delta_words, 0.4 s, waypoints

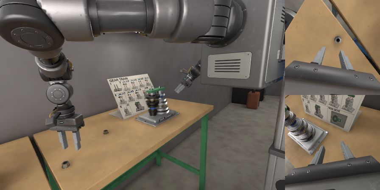R 258 225 1086, -71 71 1, 0 -1 100, 51. L -288 290 486, 1 100 0, -98 1 19, 45. Base. Camera 358, -1 22 98, 100 6 0

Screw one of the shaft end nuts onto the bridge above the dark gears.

R right 0 L left 21 down 7 near 24 cw 1 B500500500
